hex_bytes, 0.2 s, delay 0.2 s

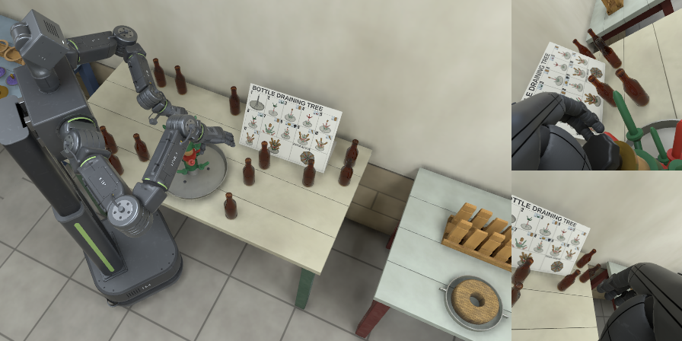R -147 1197 869, 0 100 0, 88 0 47, 81, tips 13 -10 103, 18 89 104, 3 90 105, -11 90 102, -24 88 86. L -311 1416 1113, -2 100 -2, -99 -2 -11, 48, tips 13 -9 104, 20 -69 105, 5 -69 105, -8 -34 55, -18 -33 50. Base. Camera 1727, -1 84 54, 100 1 0

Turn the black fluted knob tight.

7F88038038008008000008008008008008008008008008008008008008008008007CE7DC81E8087F332765B80080080080080080080E7EF7FE800800800800800800800800800
